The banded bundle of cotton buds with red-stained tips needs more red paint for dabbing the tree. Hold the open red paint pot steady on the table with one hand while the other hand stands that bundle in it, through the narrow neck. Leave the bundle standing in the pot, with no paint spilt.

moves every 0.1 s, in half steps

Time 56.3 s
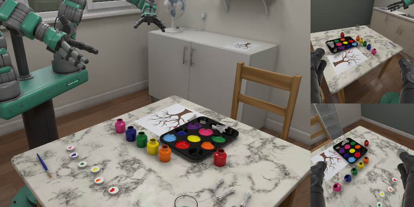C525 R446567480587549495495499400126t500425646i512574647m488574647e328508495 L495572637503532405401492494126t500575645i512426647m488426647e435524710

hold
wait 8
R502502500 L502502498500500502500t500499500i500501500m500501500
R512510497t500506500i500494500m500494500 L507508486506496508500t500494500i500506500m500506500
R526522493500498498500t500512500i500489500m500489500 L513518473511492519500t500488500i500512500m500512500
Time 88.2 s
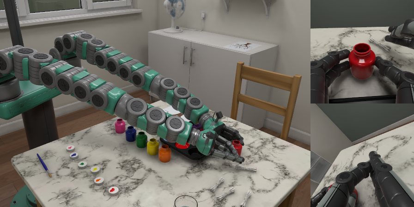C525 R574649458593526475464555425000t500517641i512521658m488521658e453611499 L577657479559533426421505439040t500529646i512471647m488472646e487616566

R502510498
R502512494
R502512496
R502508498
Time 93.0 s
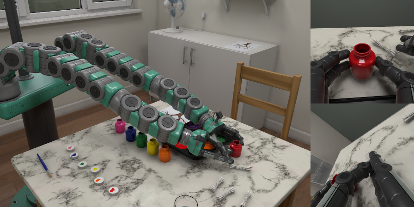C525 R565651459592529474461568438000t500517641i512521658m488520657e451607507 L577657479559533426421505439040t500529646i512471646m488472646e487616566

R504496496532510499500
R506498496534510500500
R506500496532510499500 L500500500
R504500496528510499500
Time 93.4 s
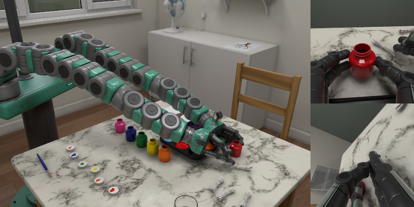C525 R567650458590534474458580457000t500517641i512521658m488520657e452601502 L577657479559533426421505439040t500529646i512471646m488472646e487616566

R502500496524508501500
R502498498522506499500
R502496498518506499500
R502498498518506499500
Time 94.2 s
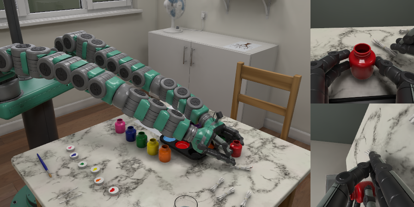C525 R568650457588539475456589485000t500517641i512521658m488520658e452599498 L577657479559533426421505439040t500529646i512471646m488472646e487616566

R504502494524512501500e509520516
R504506494524514501500
R508506494524514499500
R506506496522512497500
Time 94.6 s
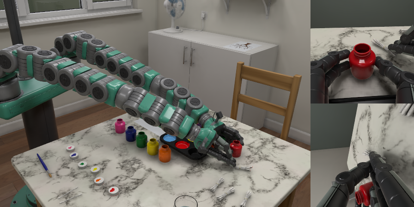C525 R569651456586545475455589507000t500517641i512521658m488520658e454605501 L577657479559533426421505439040t500529646i512471646m488472646e487616566

R506502496516508497500
R504508500508504498500
L500500500
R500498498
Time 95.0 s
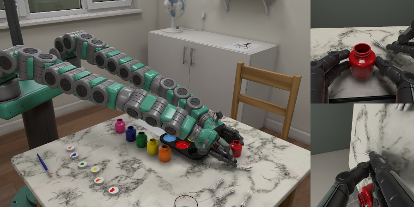C525 R570652456585546475456589513000t500517641i512521658m488520658e454609500 L577657479559533426421505439040t500529646i512471646m488472646e487616566

R500498498500500500500
hold
hold
R502506498
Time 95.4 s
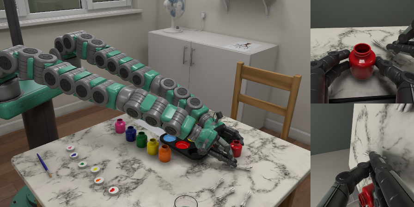C525 R570651456585546475456589513000t500517641i512521658m488520658e454609500 L577657479559533426421505439040t500529646i512471646m488472646e487616566

R504510498
R502512500
R502508500
R500506498
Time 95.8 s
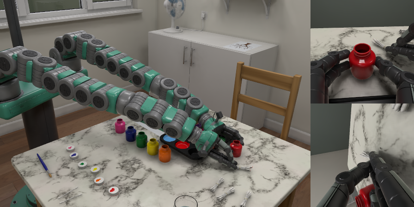C525 R570654456585546474456589513000t500517641i512521658m488520658e454613499 L577657479559533426421505439040t500529646i512471646m488472646e487616566

R500504500
R500502502e500488496
R496500500
R494498502500498502500
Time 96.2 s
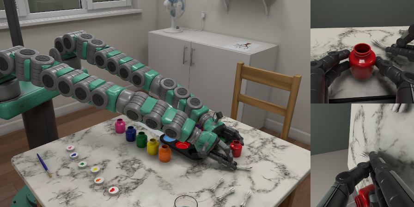C525 R570654456585546475456589513000t500517641i512521658m488520658e454610498 L577657479559533426421505439040t500529646i512471646m488472646e487616566

R492500502502498504500
R490500502502498504500
R488502503502498504500
R488498501502498504500
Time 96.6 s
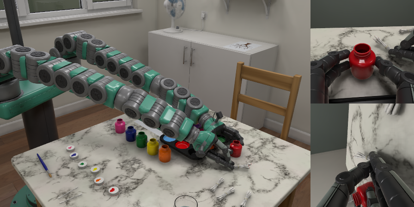C525 R568654456585548476454588513000t500517641i512521658m488520658e453604496 L577657479559533426421505439040t500529646i512471646m488472646e487616566

R488498501502496504500
R488500505502496506500
R486500501502496506500
R488498503502496504500
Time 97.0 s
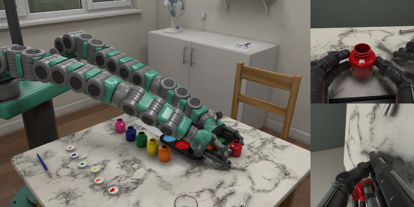C525 R565654457584551479451586512000t500517641i512521658m488520658e451599494 L577657479559533426421505439040t500529646i512471646m488472646e487616566

R486500501502498504500
R488500501502498504500
R492498502
R496498502500498502500
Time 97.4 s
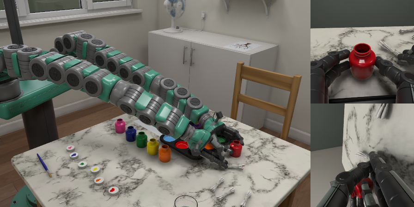C525 R563654457583552480449585513000t500517641i512521658m488520658e450595492 L577657479559533426421505439040t500529646i512471646m488472646e487616566

R496500500500498502500
R498500500
hold
hold
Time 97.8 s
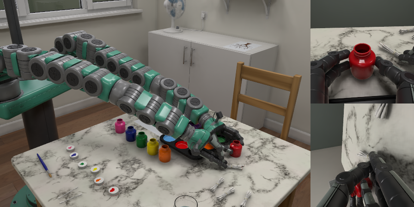C525 R562654458583553481448585512000t500517641i512521658m488520658e449595492 L577657479559533426421505439040t500529646i512471646m488472646e487616566

hold
hold
R498500500
R496500500500498500500
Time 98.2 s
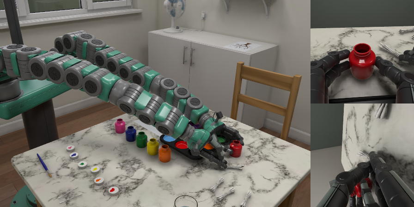C525 R562654458583553481448585512000t500517641i512521658m488520658e449595492 L577657479559533426421505439040t500529646i512471646m488472646e487616566

R492500502500498502500
R488500501502496502500
R484500503502496502500
R474500499500494504500
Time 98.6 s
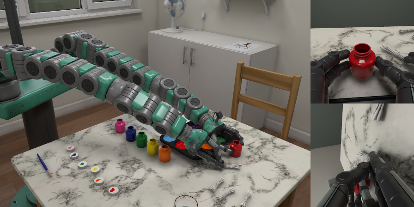C525 R559653458582554483447584511000t500517641i512521658m488520658e447592490 L577657479559533426421505439040t500529646i512471646m488472646e487616566

R470500501500490504500
R466502496502484504500
R466500494502480504500
R464500490502476506500
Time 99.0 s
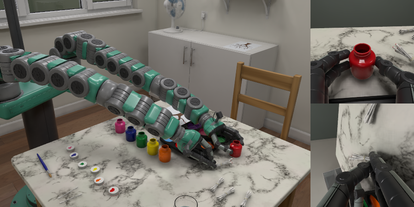C525 R552654458582557492443582505000t500517641i512521658m488520658e440591482 L577657479559533426421505439040t500529646i512471646m488472646e487616566

R465500488502474504500
R467500486502474504500e462524446
R465500484502476504500e466522450 L500500500
R467496484502478504500e468520456
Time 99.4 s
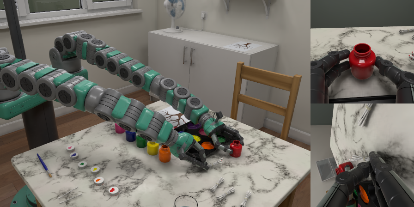C525 R545654455580560506440580495000t500517641i512521658m488520658e432595472 L577657479559533426421505439040t500529646i512471646m488472646e487616566

R465496486502482504500e470518463
R465500488500486504500
R465500486500490504500
R466500490500494504500
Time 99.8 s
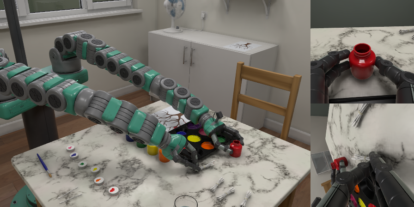C525 R537653453577563512438578490000t500517641i512521658m488520658e426596466 L577657479559533426421505439040t500529646i512471646m488472646e487616566

R464500494502498504500
R468500495502500504500
R472500497500502504500
R474500497500504504500
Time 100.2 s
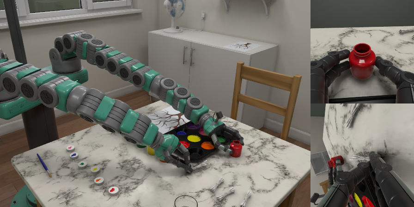C525 R530654452576564512436576490000t500517641i512521658m488520658e421592464 L577657479559533426421505439040t500529646i512471646m488472646e487616566

R478498499500504504500
R484498497
R490500500500502502500
R494502502
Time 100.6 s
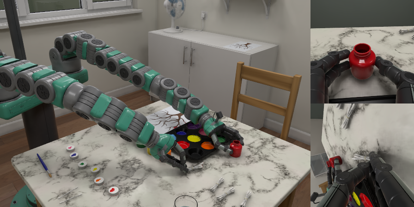C525 R527653452575565510435576492000t500517641i512521658m488520658e418589465 L577657479559533426421505439040t500529646i512471646m488472646e487616566

hold
hold
hold
R496500500500502500500
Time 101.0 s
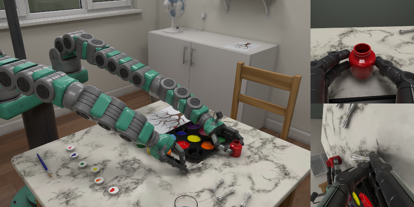C525 R527654452575566510435575492000t500517641i512521658m488520658e418588465 L577657479559533426421505439040t500529646i512471646m488472646e487616566

R492500500
R486498499500504502500
R480498501500508504500
R474498505500510504500
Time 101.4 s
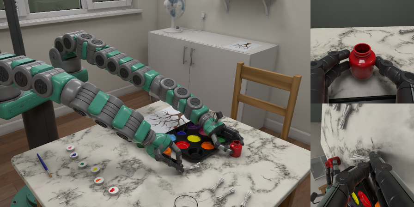C525 R523653452574567506433574494000t500517641i512521658m488520658e416585467 L577657479559533426421505439040t500529646i512471646m488472646e487616566

R468498505500512504500
R464500508500514504500
R458500508500516506500e486458543 L498500498
R457500510500516506500e492454550 L490496492500502500500e504488502
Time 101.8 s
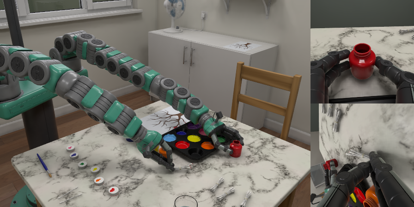C525 R515653454573569499431573502000t500517641i512521658m488520658e412578474 L577657478558533426420505440040t500529646i512471646m488472646e487616566

R458498508500514508500e499452554 L479494483500504500500e506482506
R455502510502512508500e509450558 L469494477502510500500e502486504
R458500508500510506500e517450561 L461494468502516500500
R460496506500506506500e517454555 L458498466500516502500
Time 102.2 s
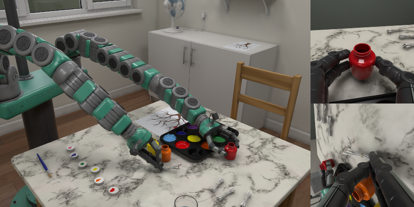C525 R505654455570571493429570508000t500517641i512520657m488520658e411570485 L569656472552533421416505446040t500529646i512471646m488472646e487614567

R458496504500502508500e514460543 L454500464500518502500
R460496504500496508500e505468526 L454500464500518500500
R460496500500490508500e500474508 L456500464500518500500
R464496498502484506500e498476490 L456500466498518500500
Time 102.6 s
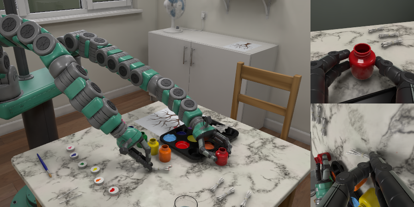C525 R496653454567574496426567505000t500517641i512520658m488520658e411564491 L559656464541534415409505458040t500529646i512471646m488472646e486614565

R464498494502480506500e497476474 L459502470498516500500
R470498493500478506500e496478464 L475504481498510500500
R474498493500476504500e494482454 L485506487
R476500489502474504500 L494506496
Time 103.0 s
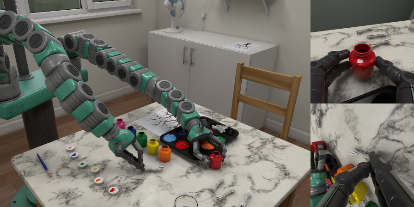C525 R490653453565576504424565494000t500517641i512520658m488520658e410560484 L554657460537533413407505463040t500529646i512471646m488472646e485617563

R475502485502474504500
R477500483500472504500 L500500500
R479498479500470504500
R481498479500468502500
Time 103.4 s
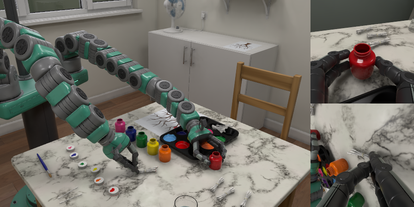C525 R485653449559578519425562476000t500517641i512520658m488520658e406560471 L554657460537532413407505463040t500529646i512471646m488472646e485617563

R481500477500466502500
R487498473500464502500
R487500475500464502500
R489500471500464502500
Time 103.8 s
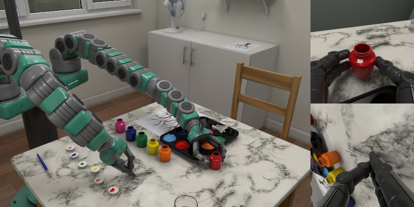C525 R482653444550580532432560457000t500517641i512520658m488520658e402565456 L554657460537532413407505463040t500529646i512471646m488472646e485617563

R491500470500462502500
R493500472500464500500
R495502474500468500500
R497502478500472500500
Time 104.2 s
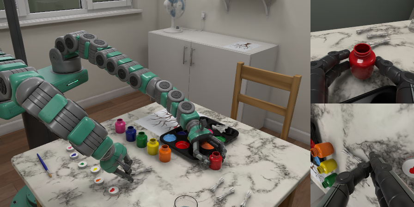C525 R480653438539582543444558440000t500517641i512520658m488520658e402576444 L554657460537532413407505463040t500529646i512471646m488472646e485617563

R499502478500476500500
R499502484500482500500
R500502490500486500500
R500500494500490500500e514524497
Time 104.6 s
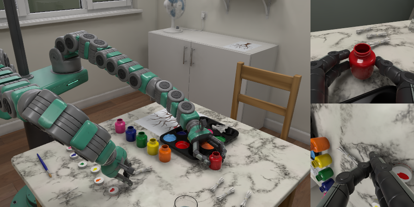C525 R479653435533582546452557433000t500517641i512520658m488520658e405589439 L554657460536532413407505463040t500529646i512471646m488472646e485617563

Re512502501
R502498502e510486502
R504492504e510478506
R504486504500504504500e514462511
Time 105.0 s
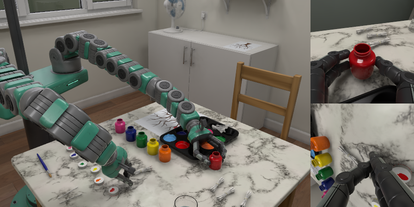C525 R479653435533582547452557433000t500517641i512520658m488520658e407587440 L554657460536532413407505463040t500529646i512471646m488472646e485617563

R502480502500510508500e515450517
R502480504499518514500
R504482502499524520500
R504486506499526522500
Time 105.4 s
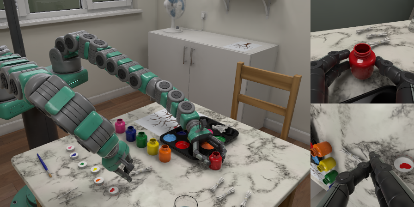C525 R480649435530585543439552440000t500517641i512520658m488520658e411577444 L554657460536532413407505463040t500529646i512471646m488472646e485617563

R504488504497528522500
R502492502497530524500
R502494504497530522500
R502496506497530522500
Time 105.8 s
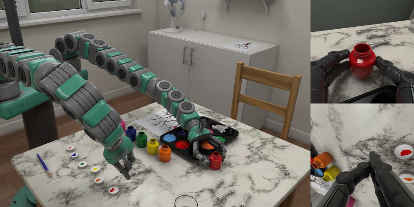C525 R480647436524590535418539457000t500517641i512520658m488520658e415569450 L554657460536532413407505463040t500529646i512471646m488472646e485617563

R502494504495532520500
R504494502495532520500
R504496502495532518500
R502500504495532518500
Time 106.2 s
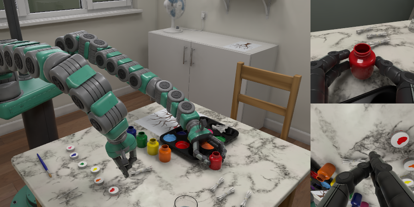C525 R481647436519594527406525477000t500517641i512520658m488520658e419564455 L554657460536532413407505463040t500529646i512471646m488472646e485617563

R502498504493532518500
R502498504493532518500
R502498504493532516500
R502498504493534516500
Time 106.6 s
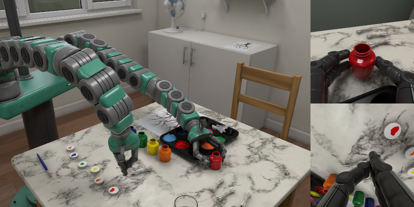C525 R481646437513597519401514497000t500517641i512520658m488520658e423561461 L554657460536532413407505463040t500529646i512471646m488472646e485617563

R502498504491534514500
R502498504491534514500
R502498502491534514500
R504500502489534512500
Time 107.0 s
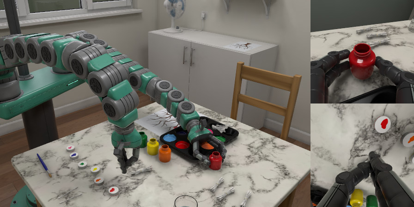C525 R481646438507599510403504525000t500517641i512520658m488520658e427559467 L554657460536532413407505463040t500529646i512471646m488472646e485617563

R504500502489534512500
R504498504490532510500
R502500502492530510500
R504496502494522506500
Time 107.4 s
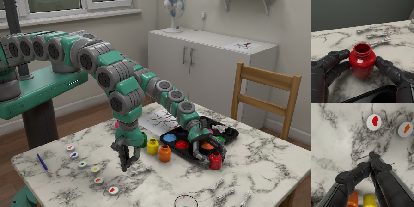C525 R481646438502600503411500545000t500517641i512520658m488520658e431558472 L554657460536532413407505463040t500529646i512471646m488472646e485617563

R502500500494514504500e521504527
R500502502496508504500e519504529
R498504504e511506519
Re504502506 L498500500
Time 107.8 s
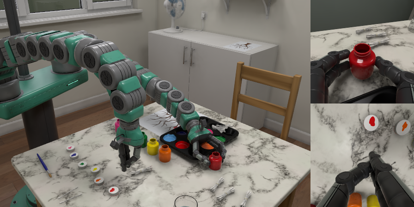C525 R481646438500600500414500551000t500517641i512520658m488520658e434559476 L554657460536532413407505463040t500529646i512471646m488472646e484617563

R500500502500500500500
L502500500
hold
R500500498 L498500498
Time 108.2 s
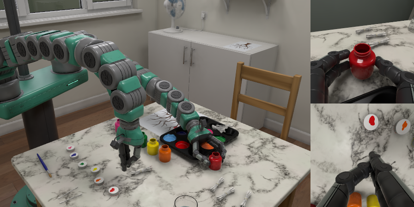C525 R481646438500600500414500551000t500517641i512520658m488520658e434559476 L554657460536532413407505463040t500529646i512471646m488472646e484618563

hold
R500500500
L500500500
Rt500512489i500495499m500495499
Rt500504494i500505500m500506500
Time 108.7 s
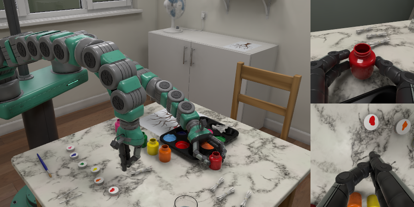C525 R481646438500600500414500551000t500517641i512521657m488520657e434559476 L554657460536532413407505463040t500529646i512471646m488472646e484617563

Rt500472508i500524500m500524500
Rt500439509i500540495m500541495
Rt500414502i500548492m500548492
Rt500434496i500540489m500540489
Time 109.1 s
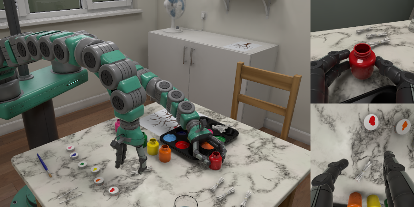C525 R481646438500600500414500551087t500451650i512554655m488555655e434559476 L554657460536532413407505463040t500529646i512471646m488472646e485617563

Rt500457491
Rt500482494i500515494m500515494
Rt500493498i500509496
Ri500507497
